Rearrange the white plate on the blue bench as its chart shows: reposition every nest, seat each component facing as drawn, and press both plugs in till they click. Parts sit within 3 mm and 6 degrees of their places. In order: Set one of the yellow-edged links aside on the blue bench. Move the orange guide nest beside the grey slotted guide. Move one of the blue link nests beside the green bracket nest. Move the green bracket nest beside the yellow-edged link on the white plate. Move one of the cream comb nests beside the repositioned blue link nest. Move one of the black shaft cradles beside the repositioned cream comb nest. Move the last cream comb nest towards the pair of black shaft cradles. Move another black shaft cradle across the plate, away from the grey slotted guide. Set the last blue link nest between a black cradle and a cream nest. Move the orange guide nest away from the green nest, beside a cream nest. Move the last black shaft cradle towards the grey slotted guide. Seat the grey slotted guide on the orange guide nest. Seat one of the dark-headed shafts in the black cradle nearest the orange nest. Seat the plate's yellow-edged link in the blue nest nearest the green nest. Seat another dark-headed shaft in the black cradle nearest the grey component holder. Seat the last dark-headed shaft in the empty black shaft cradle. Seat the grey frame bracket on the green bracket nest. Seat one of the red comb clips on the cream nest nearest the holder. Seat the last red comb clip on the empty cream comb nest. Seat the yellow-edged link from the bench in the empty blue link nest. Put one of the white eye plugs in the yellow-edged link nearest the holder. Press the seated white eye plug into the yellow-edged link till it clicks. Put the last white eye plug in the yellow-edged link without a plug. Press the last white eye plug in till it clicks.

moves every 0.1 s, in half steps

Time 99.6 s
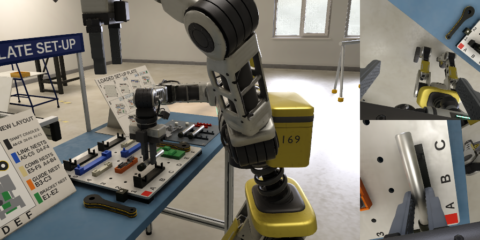C519 R471618494500600501588500453017e484576563 L464526413500600500508500600110e513504372

R494498479e487486487
hold
hold
hold
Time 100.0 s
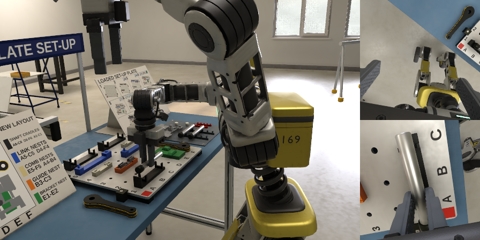C519 R470618491500600500588500453017e482574561 L464526413500600500508500600110e513504372

R500512500
R500524500
R500524500
R500516500
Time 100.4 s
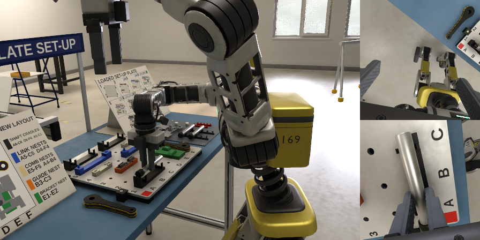C519 R470621491500600500588500453017e482577561 L464526413500600500508500600110e513504372

R500518500
R502522501
R500514500
hold
